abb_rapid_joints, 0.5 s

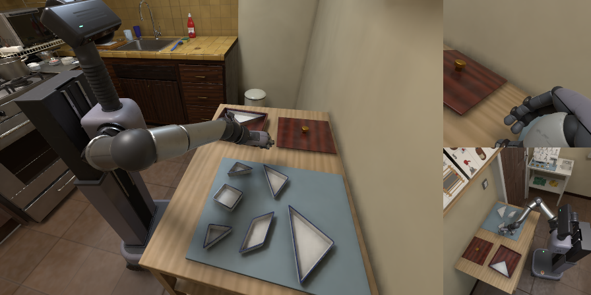R joints 129 35 49 110 49 39 -61, 585 -25 87, 31 39 -87, 95 -18 25, 17, tips 13 25 105, 20 54 106, 6 53 105, -9 34 55. Torso joints 646. Base. Camera 473 -599 577, -6 75 -66, 100 4 -5
MoveAbsJ [129.0,35.1,48.6,109.7,49.4,39.2,-61.3], vmax, fine, tool0;
g_MoveTo 16.6;
Set_thumb [12.8,24.5,104.9];
Set_index [19.8,54.0,105.9];
Set_middle [5.6,53.4,105.2];
Set_ring [-8.8,33.9,55.5];
Set_torso [646.2];
Set_base [0.0,0.0,0.0];

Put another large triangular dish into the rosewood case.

MoveAbsJ [131.0,43.4,41.2,97.3,65.8,35.2,-74.7], vmax, fine, tool0;
g_MoveTo 16.8;
Set_thumb [12.9,24.2,104.9];
Set_middle [5.6,53.5,105.2];
Set_ring [-8.8,34.0,54.9];
